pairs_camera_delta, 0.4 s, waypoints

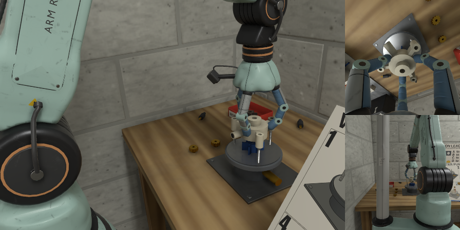R 187 20 605, 9 90 42, 66 -38 65, 53, tips 0 -35 146, 30 17 146, -29 17 146. Base. Camera 421, -9 -90 -42

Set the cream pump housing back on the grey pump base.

position x=+0 y=+4 z=+2 rotation rx=-0.1 ry=-0.4 rz=-0.3 grip=-15 thumb thumb_x=+0 thumb_y=+15 thumb_z=-5 index index_x=-20 index_y=-11 index_z=-7 middle middle_x=+19 middle_y=-11 middle_z=-8 | base forward=+0 left=+0 turn_left=+0.0
